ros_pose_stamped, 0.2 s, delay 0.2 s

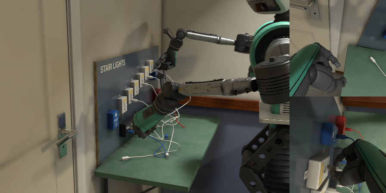R 594 -413 1116, 62 52 -59, -10 -70 -71, 3, tips 17 35 124, 19 61 126, 7 45 63, -10 43 56, -22 42 51. L 440 270 1000, 11 -60 -80, -88 -43 21, 14, tips 15 -26 125, 15 -67 125, 7 -43 74, -10 -40 66, -21 -39 59. Base. Camera 102 1349 1389, 29 -93 -23, -95 -30 1
right_pose: {position: {x: 0.5942, y: -0.4126, z: 1.1159}, orientation: {x: -0.877, y: 0.168, z: -0.285, w: 0.349}}
right_gripper: {position: 0.0029}
right_thumb: {thumb_x: 0.0171, thumb_y: 0.0353, thumb_z: 0.1242}
right_index: {index_x: 0.0187, index_y: 0.0615, index_z: 0.1259}
right_middle: {middle_x: 0.0068, middle_y: 0.0448, middle_z: 0.0626}
right_ring: {ring_x: -0.0098, ring_y: 0.0427, ring_z: 0.0560}
right_little: {little_x: -0.0217, little_y: 0.0415, little_z: 0.0508}
left_pose: {position: {x: 0.4403, y: 0.2703, z: 1.0003}, orientation: {x: 0.821, y: -0.473, z: 0.205, w: 0.245}}
left_gripper: {position: 0.0144}
left_thumb: {thumb_x: 0.0149, thumb_y: -0.0259, thumb_z: 0.1246}
left_index: {index_x: 0.0150, index_y: -0.0673, index_z: 0.1253}
left_middle: {middle_x: 0.0066, middle_y: -0.0434, middle_z: 0.0742}
left_ring: {ring_x: -0.0096, ring_y: -0.0399, ring_z: 0.0664}
left_little: {little_x: -0.0215, little_y: -0.0392, little_z: 0.0592}
base: {forward: 0.0000, left: 0.0000, turn_left: 0.000}

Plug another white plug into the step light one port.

right_pose: {position: {x: 0.5633, y: -0.3878, z: 1.1791}, orientation: {x: -0.895, y: 0.101, z: -0.271, w: 0.339}}
right_gripper: {position: 0.0143}
right_thumb: {thumb_x: 0.0161, thumb_y: 0.0263, thumb_z: 0.1242}
right_index: {index_x: 0.0161, index_y: 0.0672, index_z: 0.1250}
right_middle: {middle_x: 0.0068, middle_y: 0.0438, middle_z: 0.0686}
right_ring: {ring_x: -0.0098, ring_y: 0.0406, ring_z: 0.0636}
right_little: {little_x: -0.0218, little_y: 0.0392, little_z: 0.0574}
left_pose: {position: {x: 0.4402, y: 0.2702, z: 1.0004}, orientation: {x: 0.821, y: -0.473, z: 0.205, w: 0.245}}
left_gripper: {position: 0.0145}
left_thumb: {thumb_x: 0.0150, thumb_y: -0.0260, thumb_z: 0.1246}
left_index: {index_x: 0.0149, index_y: -0.0670, index_z: 0.1252}
left_middle: {middle_x: 0.0065, middle_y: -0.0441, middle_z: 0.0741}
left_ring: {ring_x: -0.0096, ring_y: -0.0399, ring_z: 0.0666}
left_little: {little_x: -0.0210, little_y: -0.0396, little_z: 0.0584}
base: {forward: 0.0002, left: 0.0001, turn_left: 0.001}
